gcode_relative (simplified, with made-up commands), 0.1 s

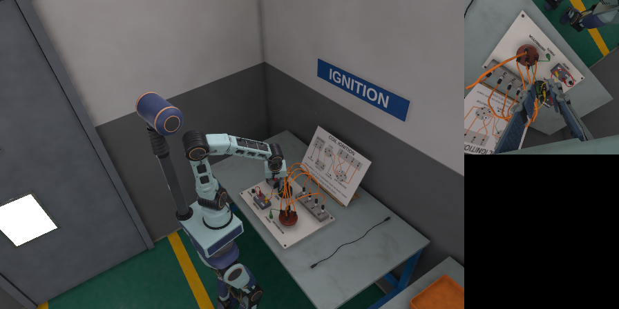R 336 -92 341, 17 21 -96, -77 64 0, 28. Base. Camera -394 -944 1518, 39 66 -65, 78 -60 -14

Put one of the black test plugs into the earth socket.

G91 G1 X-1.9 Y-17.1 Z-8.4 A-3.5 B3.2 C-4.5 S28.5
